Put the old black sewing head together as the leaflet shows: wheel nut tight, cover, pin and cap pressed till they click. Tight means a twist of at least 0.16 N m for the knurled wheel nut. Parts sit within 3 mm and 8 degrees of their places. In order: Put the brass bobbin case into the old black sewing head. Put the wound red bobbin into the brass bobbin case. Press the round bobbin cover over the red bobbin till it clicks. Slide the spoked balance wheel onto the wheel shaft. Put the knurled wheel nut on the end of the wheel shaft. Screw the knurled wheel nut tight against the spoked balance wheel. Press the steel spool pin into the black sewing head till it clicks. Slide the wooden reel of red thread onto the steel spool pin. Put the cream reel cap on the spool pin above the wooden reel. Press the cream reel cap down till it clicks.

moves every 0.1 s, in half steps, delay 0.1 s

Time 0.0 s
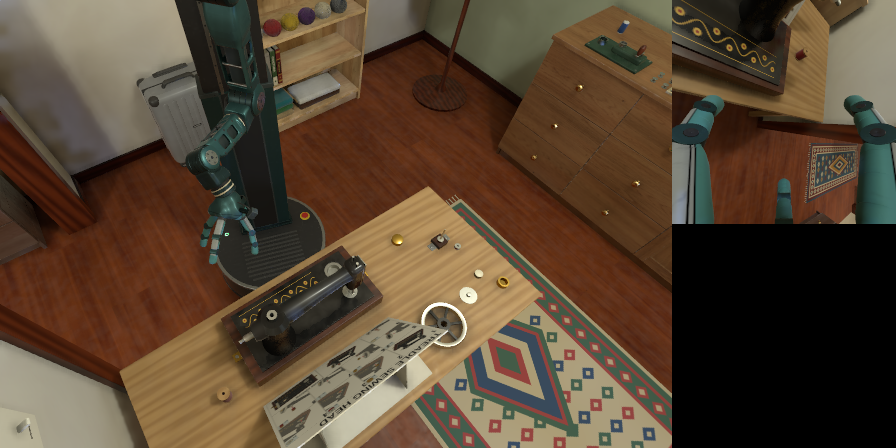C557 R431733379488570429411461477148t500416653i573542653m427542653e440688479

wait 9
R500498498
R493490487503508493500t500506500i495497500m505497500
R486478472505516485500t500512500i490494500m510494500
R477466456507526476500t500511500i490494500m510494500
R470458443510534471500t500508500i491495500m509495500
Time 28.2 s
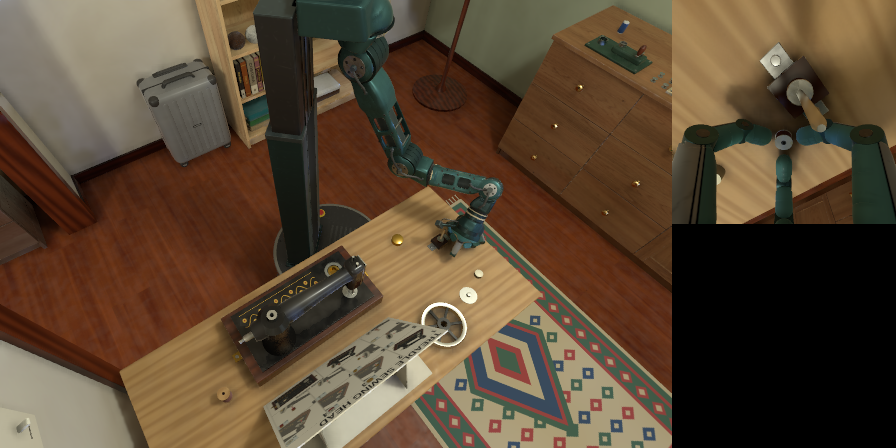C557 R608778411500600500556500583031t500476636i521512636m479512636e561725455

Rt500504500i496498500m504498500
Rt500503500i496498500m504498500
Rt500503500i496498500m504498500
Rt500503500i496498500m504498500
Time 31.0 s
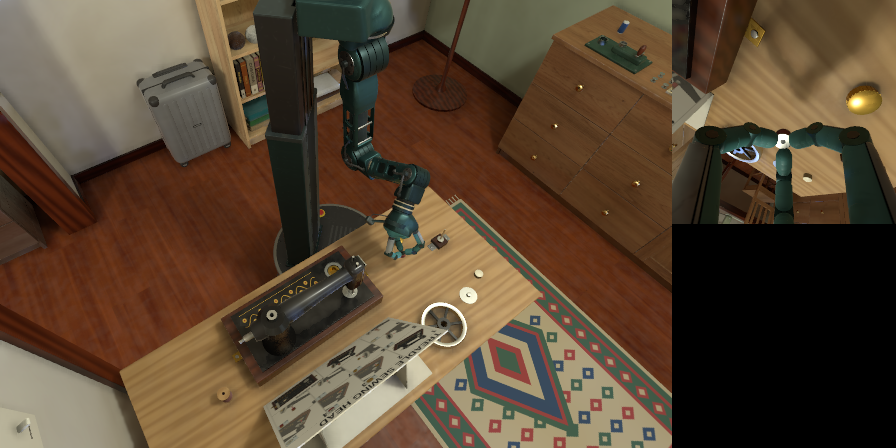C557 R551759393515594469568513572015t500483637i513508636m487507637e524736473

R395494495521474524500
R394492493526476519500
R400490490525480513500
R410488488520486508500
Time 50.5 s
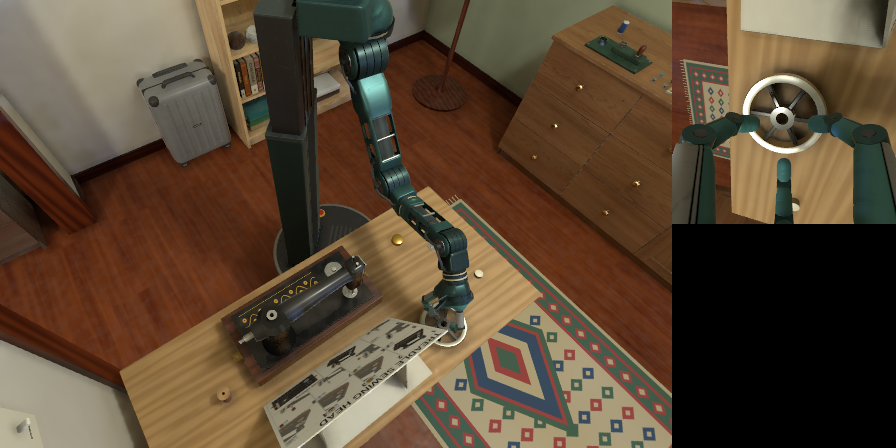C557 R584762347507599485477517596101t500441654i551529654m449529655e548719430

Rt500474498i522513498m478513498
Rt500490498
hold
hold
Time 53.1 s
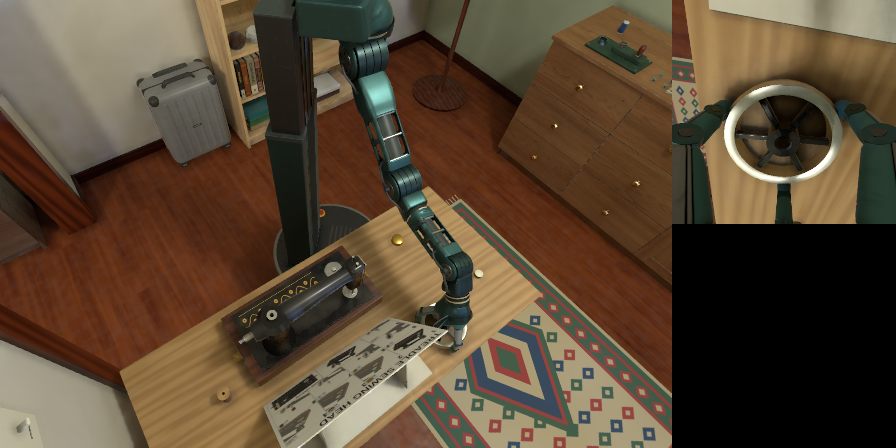C557 R585776344500600499476501597128t500428654i562536654m437536653e553709419

R504478499m560465488
R502466502495502497500
R503458505491502496500
R501460516486502493500
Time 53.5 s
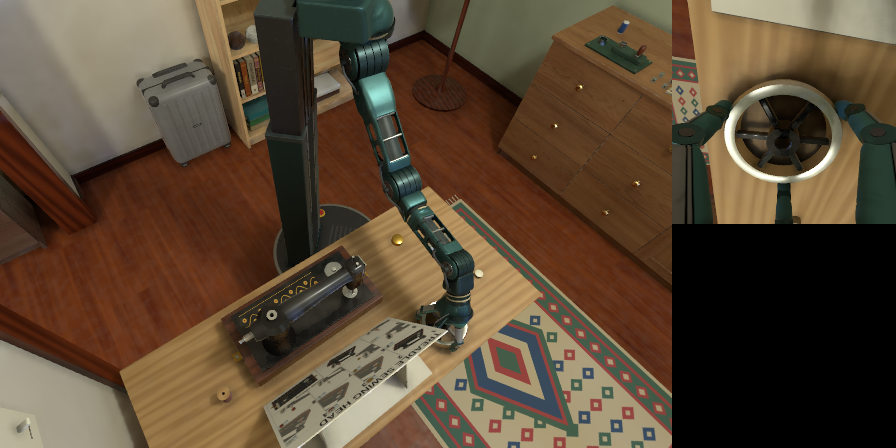C557 R585772344501600498477502597128t500428654i562536654m437536654e551712422

R502456520482502490500
R499446527477502488500
R500440531472502485500
R497436537470502484500
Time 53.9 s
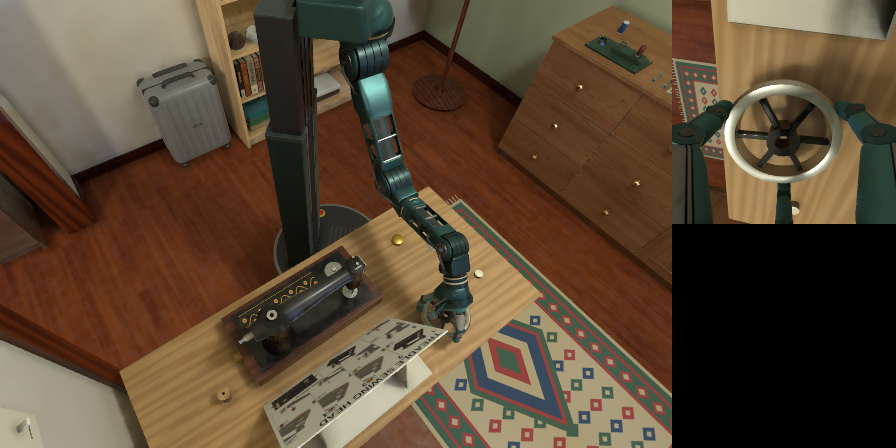C557 R585762349508598484479517596128t500428654i562536654m437536653e546722434

R495432544470504482500
R494420550474506483500
R493412557481506486500
R489406555490506490500
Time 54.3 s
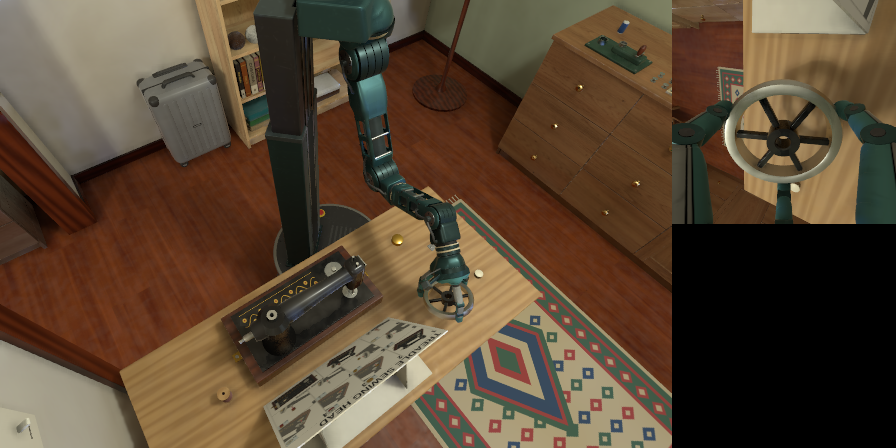C557 R584748358519592465485538591128t500428654i562536654m437536653e541730447

R484404552498508492500
R477402546503512495500
R469400537505514497500
R460404512505520497500
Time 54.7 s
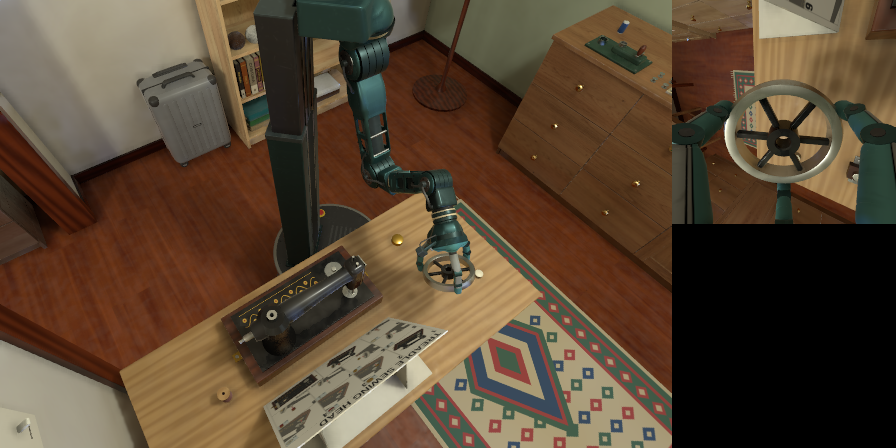C557 R579729369520590462493540592128t500428654i562536654m437536653e542729446

R450412484506524499500
R443424452505528497500
R445440432503528495500
R454454426499526496500m560464488
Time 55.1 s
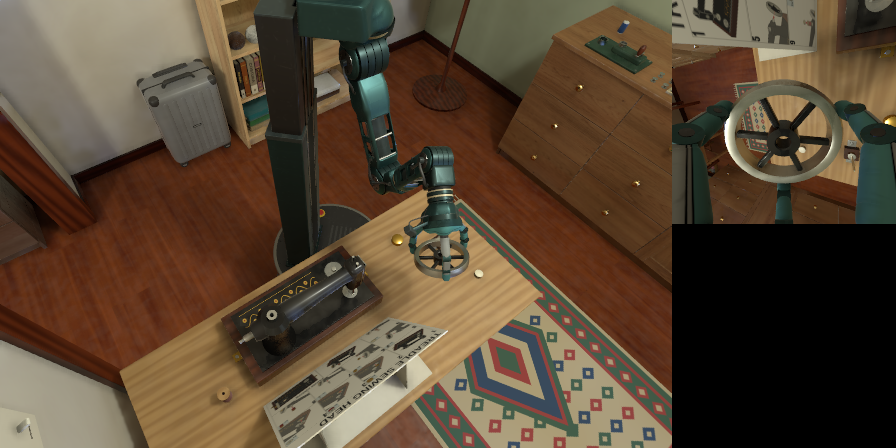C557 R569713364516591463510536593128t500428654i562536654m437536653e546722432

R466464432495520497500
R477470446495514497500
R484476460495510497500
R492484479496506499500m560464488
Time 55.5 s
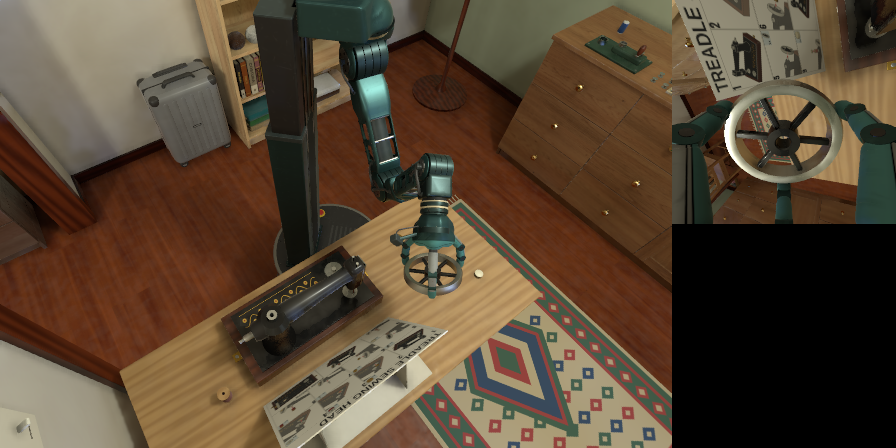C557 R561707351513590460523537590128t500428654i562536654m437536653e546716424

Rm560464488
Rm560464488
Rm560464488
Rm560464488
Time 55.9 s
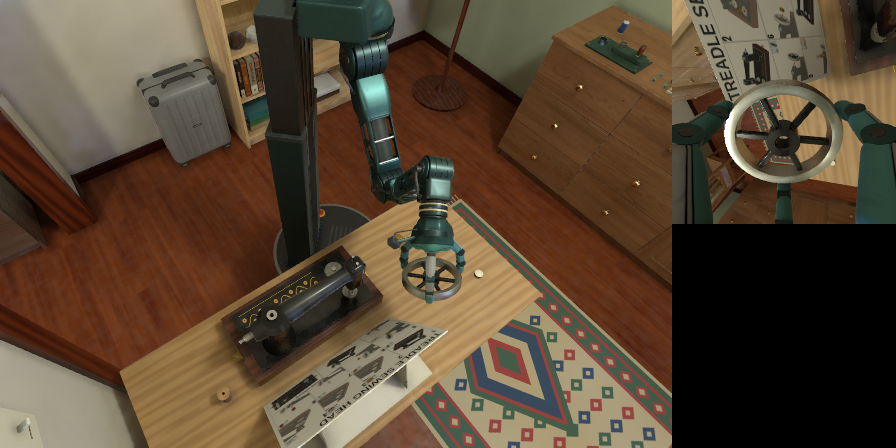C557 R560706349513590458525538589128t500428654i562536654m437536653e545716423

Rm560464488
Rm560464488
R500496502m560463488
Rm560463488
Rm560463488
Rm560463488
Rm560463488
Rm560463488 B500500502
Rm560463487 B498500507
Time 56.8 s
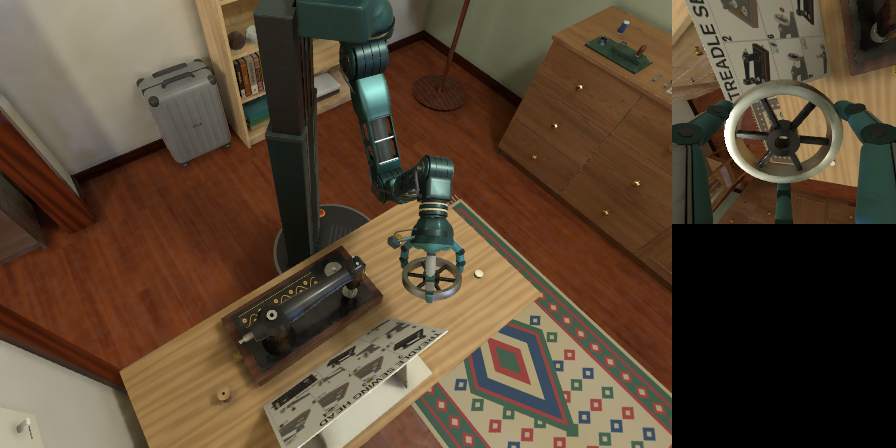C557 R560706349513590458525538589128t500428654i562536654m437536653e546716423

Rm560463487 B496500516
Rm560463488 B493500525
R503494504m560463488 B491500533
Rm560463487 B489500541
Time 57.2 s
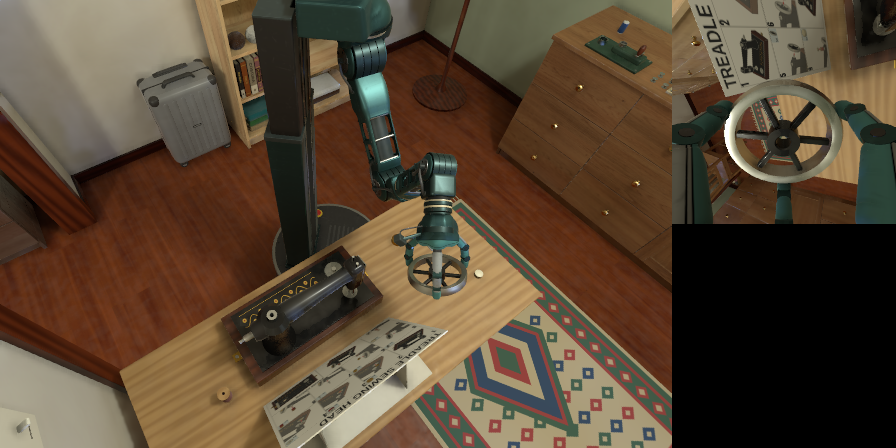C557 R566706353515590459519538590128t500428654i562536654m437536654e546716427

R503496504m560463487 B487499549
Rm560463487 B485499556
Rm560463487 B483499561
Rm560463487 B482499566
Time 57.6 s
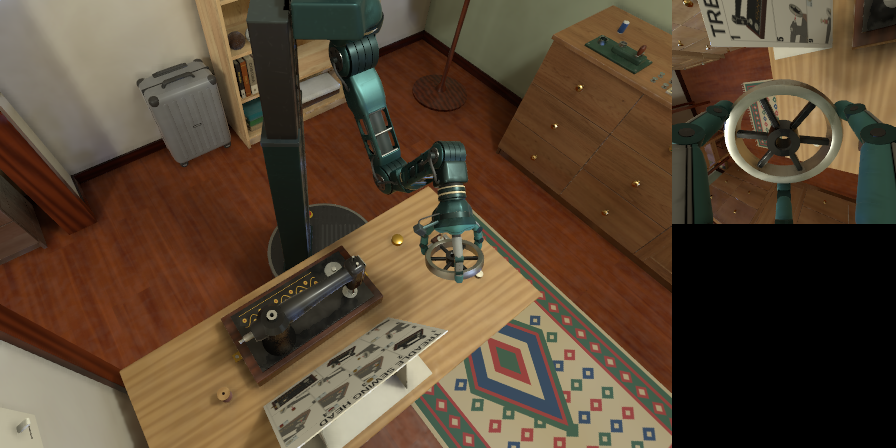C557 R579706365521590462505538592128t500428654i562536654m437536653e548716434

R500496502m560463487 B480499572
Rm560463487 B479498577
Rm560463487 B478498581
Rm560463487 B477498583
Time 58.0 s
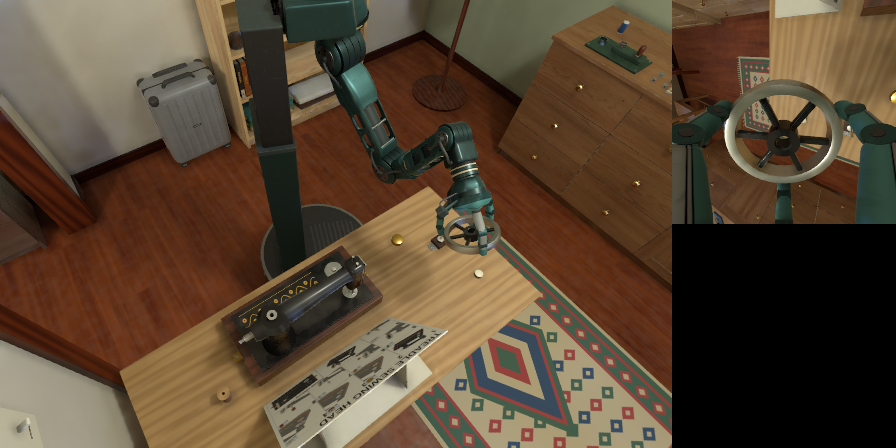C557 R593706385529590468484538591128t500428654i562536654m437536653e548716446

R500496502m560463487 B477498583
Rm560463487 B476498585
Rm560463487 B476498586
Rm560463487 B477498585
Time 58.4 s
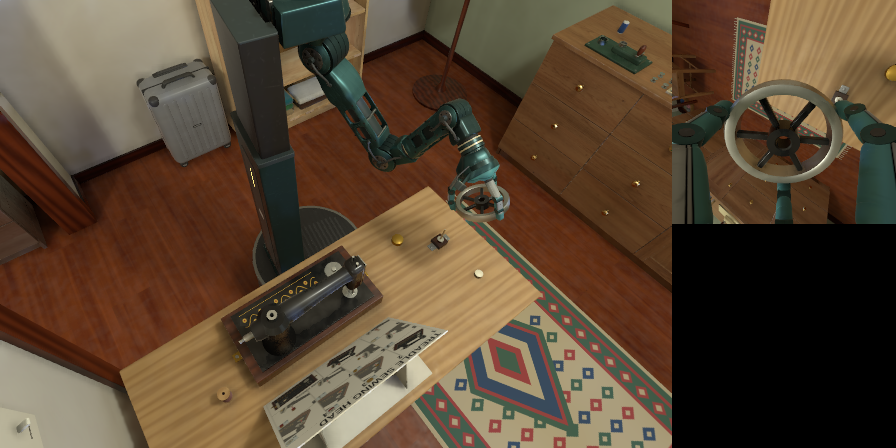C557 R603706410536590476462538584128t500428654i562536654m437536653e544716458

Rm560462487 B478498584
Rm560462487 B478498582
Rm560462487 B478498579
Rm560462487 B479498574
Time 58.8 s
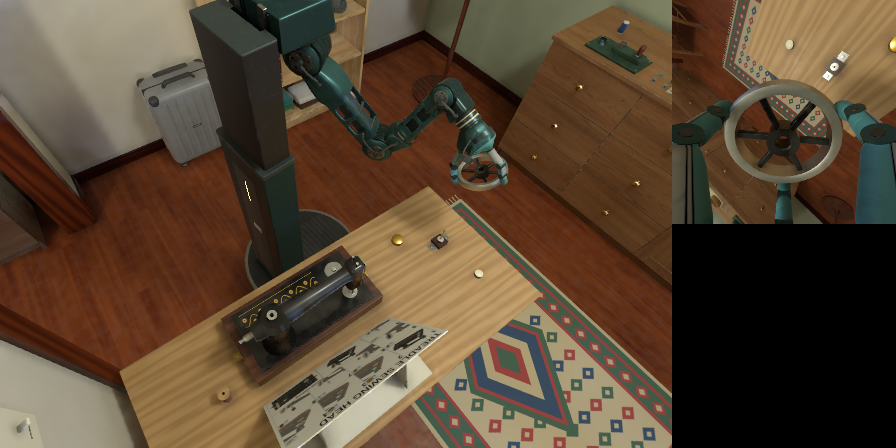C557 R607706437541590485443538573128t500428654i562536654m437536653e538716468

Rm560462487 B481498569
Rm560462487 B483498566
Rm560462487 B485498562
Ri441467487m560462487 B487498556
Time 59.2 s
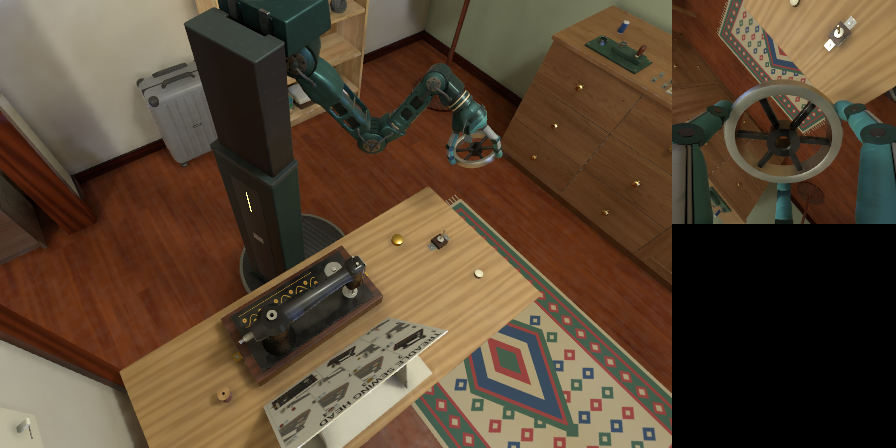C557 R605706457543590493431538561128t500428654i562536654m437536653e531716474

Rm560462487 B489499548
Rm560462487 B491499540
R503496504m560462487 B492499532
R498494498m560462487 B494499523
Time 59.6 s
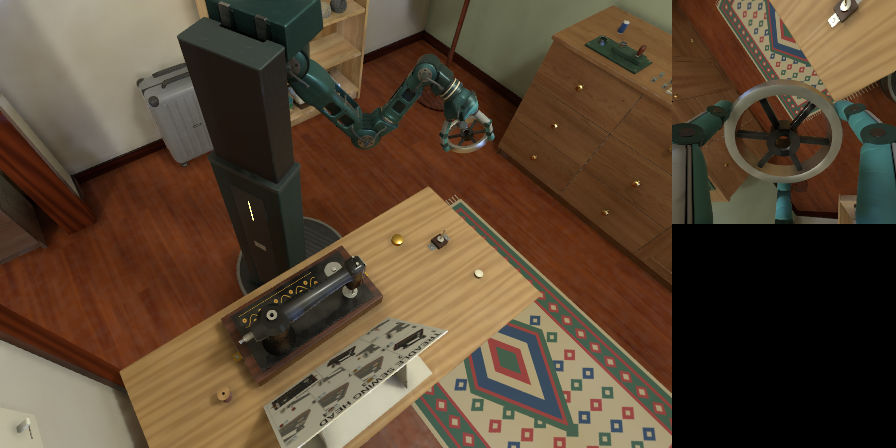C557 R603707470544590498424538552128t500428654i562536654m437536653e527716478

R495492495i441467487m560462487 B496499513
R495492495i441467488m560462487 B498499503
Ri441467488m560462487 B496500495
Ri441467488m560462487 B492500485
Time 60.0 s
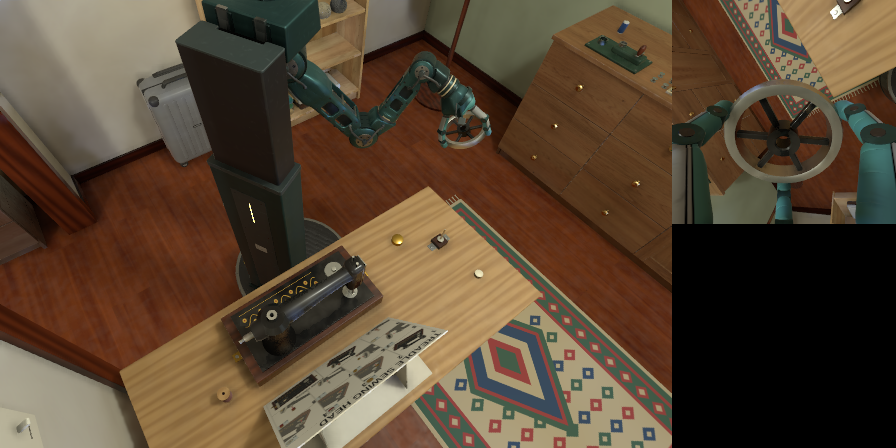C557 R602706471544590499423538551128t500428654i562536654m437536653e526716478

Ri441467488m560462487 B486500474
R494492493i441467488m560462487 B480500463
Ri441467488m560462487 B475500453
R494492493i441467488m560462487 B470501441
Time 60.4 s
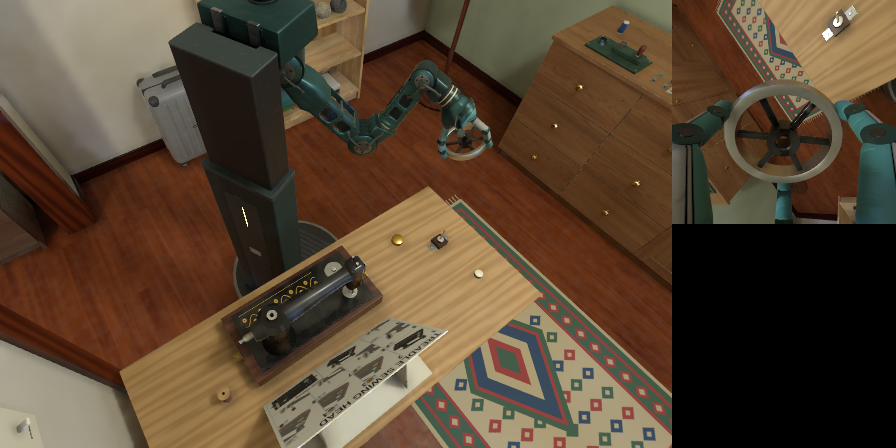C557 R599706453543590496427538557128t500428654i562536654m437536653e524716466

Ri441467488m560462487 B465502432
Ri441467488m560462487 B461503425
Ri441467488m560461487 B458503418
Rt499544498i441467488m560461487 B455504416
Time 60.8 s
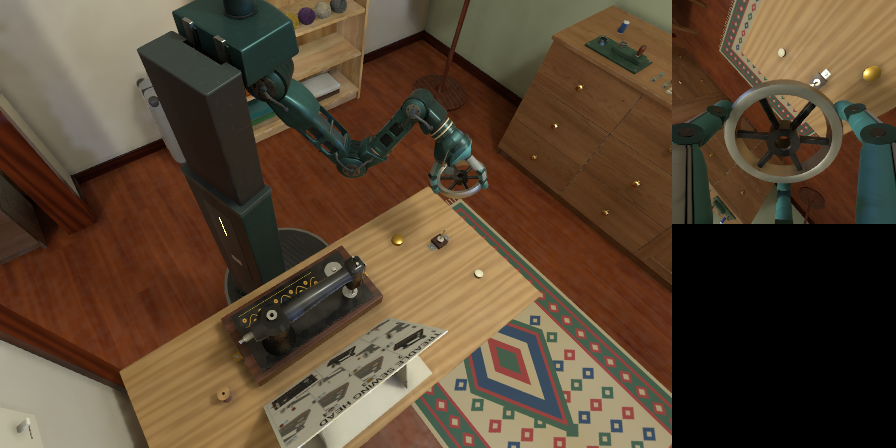C557 R586705412542590488440538570128t500428654i562536654m437536653e517716441

R509502513t499544498i441467488m560461487 B454504413
Rt499544498i441467488m560461487 B453505412
R482486491502502498500t499544498i441467488m560461487 B452505411
Rt499544498i441467488m560461487 B451505412
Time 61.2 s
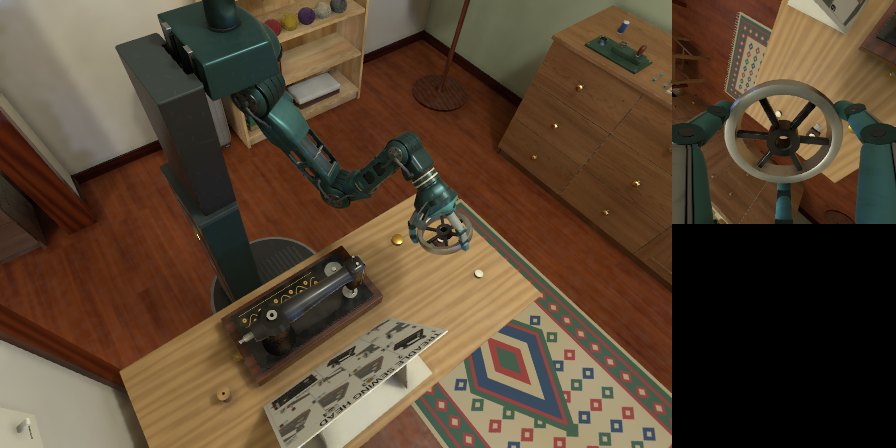C557 R564707368537590478458538583128t500428654i562536654m437536654e501716411

Rt499544498i441467488m560461487 B452505415
Rt499544498i441467488m560461487 B454505419
Rt499544498i441467488m560461487 B456504424
Rt499544498i441467488m560461487 B459504430
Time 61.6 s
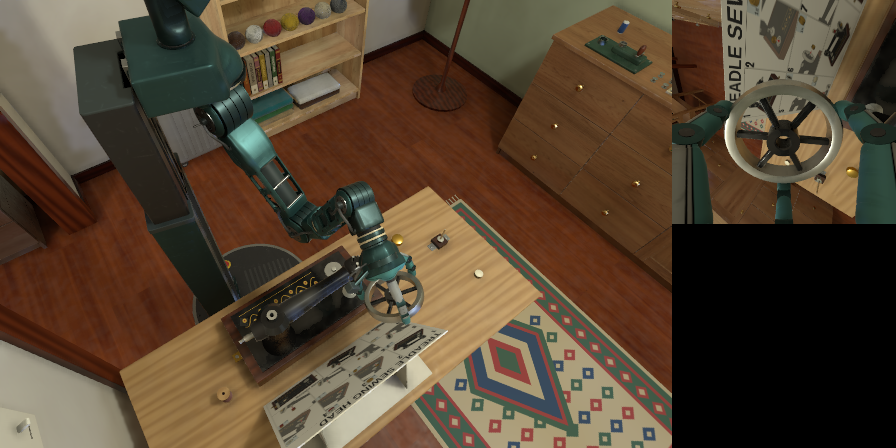C557 R529706330531590470480538590128t500428654i562536654m437536654e479716387

Rt499544498i441467488m560461487 B463504436
Rt499544498i441467488m560461487 B467503443
R501494506t499544498i441467488m560461487 B471503453
Rt499544498i441467488m560461487 B476502462
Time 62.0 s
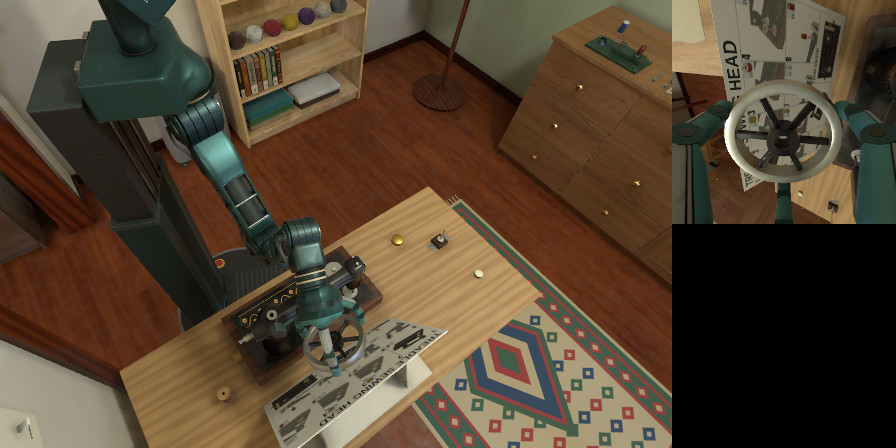C557 R498706308526590465496537593128t500428654i562536654m437536654e459716373

R504492507498500500500t499544498i441467488m560461487 B482502470
Rt499544498i441467488m560461487 B487502479
Rt499544498i441467488m561461487 B493502487
R503494504t499544498i441467488m561461487
